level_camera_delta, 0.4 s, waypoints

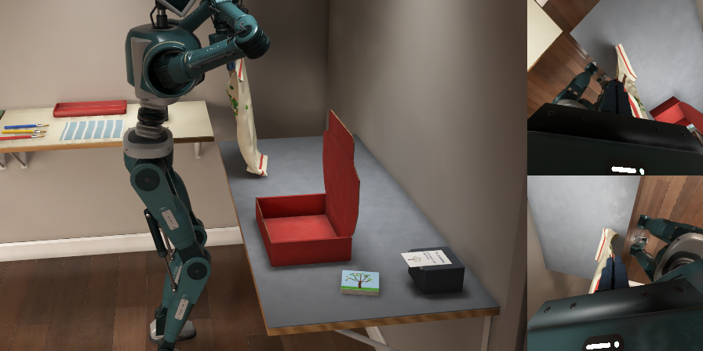R -114 568 2379, 13 99 3, -84 13 -53, 2. L -97 573 2630, 14 99 1, 72 -9 -68, 2. Base. Camera 996, 0 38 93, 100 1 0

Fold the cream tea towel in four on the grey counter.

R507445454497479497499 L457437483496470498498 B500500500
